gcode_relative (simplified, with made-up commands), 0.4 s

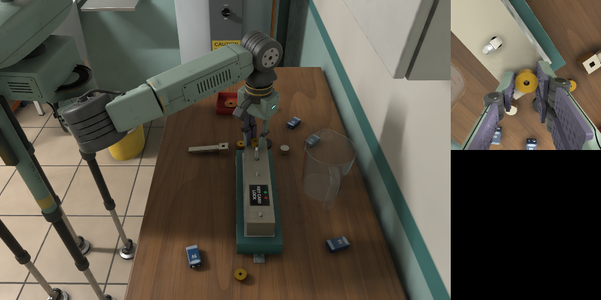R 731 -70 116, 1 0 -100, -85 53 0, 23. Base. Camera 730 -742 702, -9 73 -68, 99 10 -2

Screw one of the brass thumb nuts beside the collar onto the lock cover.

G91 G1 X0.1 Y0.9 Z0.0 A0.1 B0.1 C2.0 S38.6
